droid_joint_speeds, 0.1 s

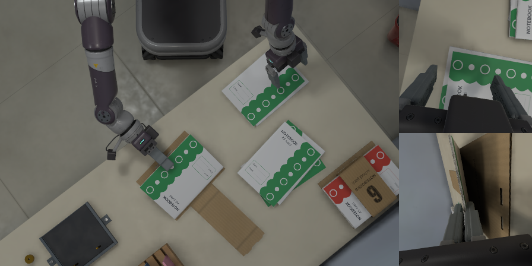R joints -1 75 5 49 -77 -42 -36, 755 -24 53, 65 67 -35, -24 -25 -94, 7. L joints 12 31 6 114 110 -13 -86, 494 331 56, 34 28 -90, 64 -77 0, 94. Torso joints 667. Base. Camera 812 63 1362, -11 0 -99, 2 100 0

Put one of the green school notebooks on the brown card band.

[0.00, 0.04, 0.00, -0.03, 0.03, 0.04, -0.02, 0.68, -0.22, 0.15, 0.18, -0.27, -0.21, -0.08, 0.42, 0.00, 0.000, 0.000, 0.000, 0.00]
